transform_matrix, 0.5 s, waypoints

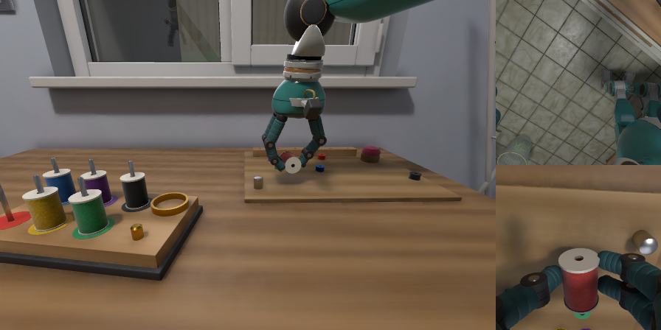R 460 -347 61, 13 -7 -99, 46 89 0, 27, tips 0 -21 145, 12 23 146, -12 23 146. L 369 379 480, 0 0 -100, 0 -100 0, 126, tips 0 75 145, 12 -74 147, -12 -74 147. Base. Head -34 20. Camera 174 -52 196, 78 -53 -34, -56 -83 0
right matrix: -0.880 0.457 0.127 0.460 0.451 0.890 -0.070 -0.347 -0.145 -0.004 -0.989 0.061; gripper: 0.027; thumb: 0.000 -0.021 0.145; index: 0.012 0.023 0.146; middle: -0.012 0.023 0.146
left matrix: 1.000 0.001 -0.001 0.369 0.001 -1.000 0.000 0.379 -0.001 0.000 -1.000 0.480; gripper: 0.126; thumb: 0.000 0.075 0.145; index: 0.012 -0.074 0.147; middle: -0.012 -0.074 0.147
base: 0.000 0.000 0.000
head: -0.593 0.347

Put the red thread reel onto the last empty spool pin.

right matrix: -0.920 0.355 0.166 0.470 0.333 0.932 -0.146 -0.352 -0.206 -0.080 -0.975 0.117; gripper: 0.012; thumb: 0.000 -0.008 0.141; index: 0.012 0.013 0.144; middle: -0.012 0.013 0.144
head: -0.591 0.347
